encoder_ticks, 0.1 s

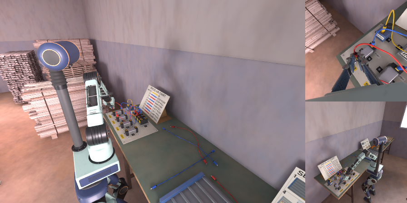R joints -79 44 -9 93 1 4 9, 275 675 119, 28 58 -77, 90 -44 0, 13. Torso joints 368. Base. Camera -15 -695 818, 45 78 -43, 86 -50 -2
1153,2546,1941,3102,2060,2098,2154,13,368,0,0,2048

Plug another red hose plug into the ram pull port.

1143,2562,1930,3099,2061,2089,2157,0,368,0,0,2048
